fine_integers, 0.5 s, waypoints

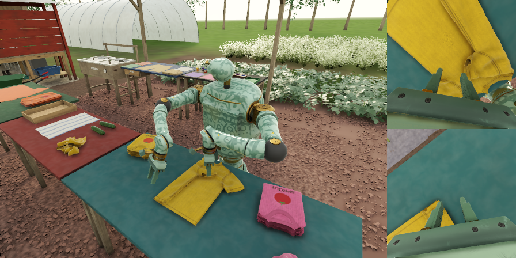R 646 -1 88, 40 -7 -91, -19 -98 0, 40. L 407 162 103, 1 0 -100, -68 -74 0, 43. Base. Camera 993 723 786, -58 -66 -48, -75 67 -2
64634,-101,8777,30233,-2880,6432,4025,40717,16161,10278,29267,-11407,143,4299,0,0,0

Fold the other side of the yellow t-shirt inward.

66406,1645,8417,29915,-3181,7050,4025,40589,13755,9822,29040,-11723,38,4299,-7,0,2
